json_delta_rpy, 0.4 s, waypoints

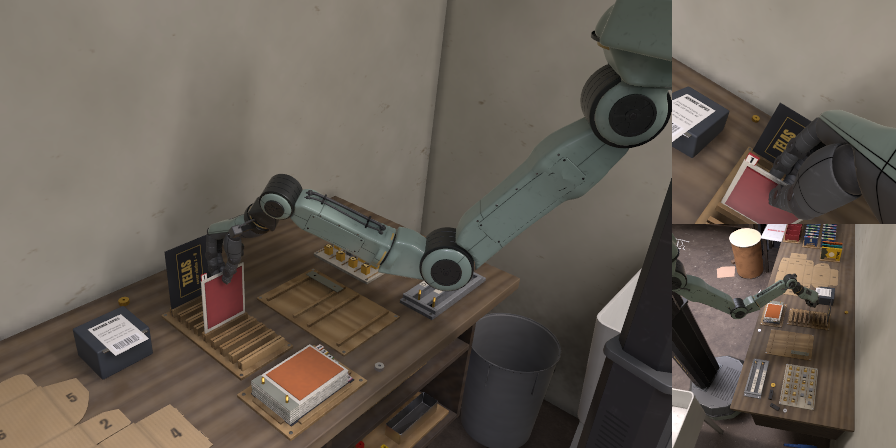R 611 476 161, 2 14 -99, 98 20 5, 2, tips 19 45 150, 31 66 151, 8 66 150, -13 48 80. Base. Camera -426 928 899, 71 -51 -48, -57 -82 3

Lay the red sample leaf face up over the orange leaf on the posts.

{"arm": {"position": {"x": 0.1, "y": 0.2, "z": 3.0}, "grip": 0.00, "thumb": {"thumb_x": 2.0, "thumb_y": 20.6, "thumb_z": -8.1}, "index": {"index_x": -2.1, "index_y": -9.4, "index_z": -4.2}, "middle": {"middle_x": -1.1, "middle_y": -8.5, "middle_z": -4.9}, "ring": {"ring_x": 0.0, "ring_y": 0.0, "ring_z": -4.0}}}
